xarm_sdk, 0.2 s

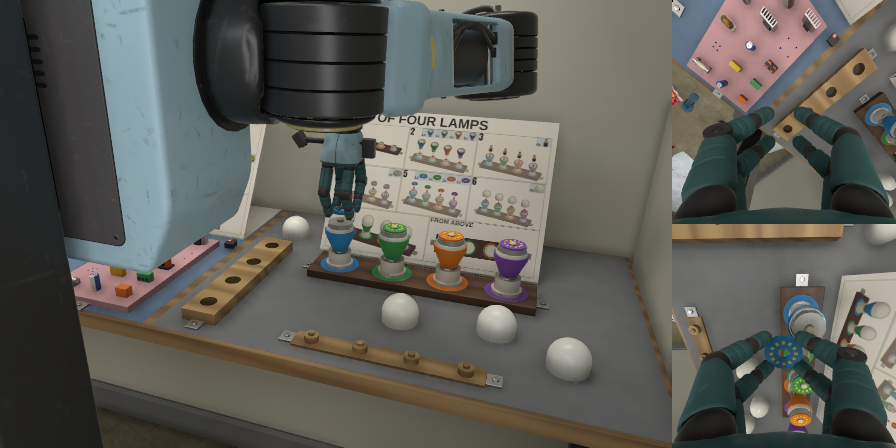R 507 -105 142, -2 0 -100, 100 1 -2, 23, tips 19 -20 130, 19 19 130, -19 18 130, -19 -19 130. L 398 148 202, 1 0 -100, 70 -71 0, 19, tips 19 18 131, 19 -18 131, -19 -18 131, -19 18 131. Base. Camera -332 -390 469, 87 31 -38, 34 -94 1
right.set_servo_cartesian([506.7, -105.3, 142.0, -178.9, 0.2, 90.5])
right.set_gripper_position(171)
right.move_thumb(18.7, -19.9, 130.2)
right.move_index(18.6, 18.8, 130.5)
right.move_middle(-18.6, 18.3, 130.2)
right.move_ring(-18.6, -19.1, 130.4)
left.set_servo_cartesian([398.0, 148.2, 202.5, 179.9, -0.4, 44.7])
left.set_gripper_position(148)
left.move_thumb(18.6, 17.8, 131.4)
left.move_index(18.6, -17.8, 130.8)
left.move_middle(-18.6, -17.7, 131.1)
left.move_ring(-18.6, 17.8, 130.8)
base.move(0.0, 0.0, 0.0)

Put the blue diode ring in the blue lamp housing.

right.set_servo_cartesian([537.8, -90.5, 134.0, -179.8, -0.2, 90.0])
right.set_gripper_position(59)
right.move_thumb(18.2, -18.0, 129.6)
right.move_index(18.6, 14.8, 129.0)
right.move_middle(-18.6, 14.4, 129.0)
right.move_ring(-18.6, -14.2, 129.2)
left.set_servo_cartesian([398.1, 148.6, 202.3, 179.9, -0.4, 44.7])
left.set_gripper_position(146)
left.move_index(18.6, -17.6, 130.7)
left.move_middle(-18.6, -17.9, 130.5)
left.move_ring(-18.6, 17.9, 130.8)
base.move(0.1, 0.1, 0.0)
